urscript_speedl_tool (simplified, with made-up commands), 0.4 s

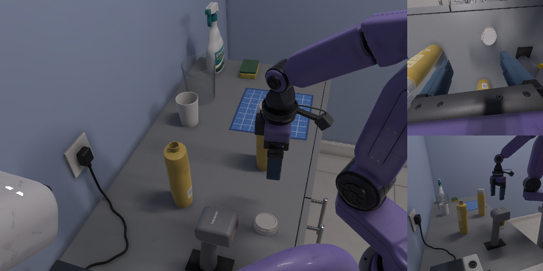R 112 580 575, -1 100 3, -21 3 -98, 86. Camera 780, -5 66 75, 100 8 0

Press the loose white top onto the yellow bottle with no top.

speedl(in_tool([-0.015, 0.021, 0.154, -0.52, 0.26, 1.73]), a=5)
rq_move(22)
